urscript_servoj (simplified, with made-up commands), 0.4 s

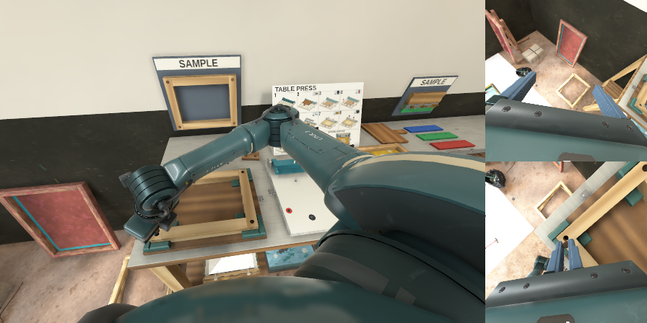R joints 81 26 -93 118 -120 78 64, 407 -6 84, 32 19 -93, 52 -85 1, 10. L joints -43 67 86 142 -99 89 28, 330 418 320, 75 11 -66, 7 -99 -9, 110. Torso joints 418. Base. Head -37 41. Camera 96 -51 504, 60 -45 -66, -60 -80 0
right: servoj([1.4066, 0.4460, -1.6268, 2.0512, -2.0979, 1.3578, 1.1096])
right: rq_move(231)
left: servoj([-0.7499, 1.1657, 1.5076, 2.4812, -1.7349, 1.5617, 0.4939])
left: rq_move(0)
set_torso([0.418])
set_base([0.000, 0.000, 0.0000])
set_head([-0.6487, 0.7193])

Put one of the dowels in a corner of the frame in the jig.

right: servoj([1.3774, 0.4252, -1.6460, 1.9984, -2.1300, 1.3273, 1.0914])
right: rq_move(255)
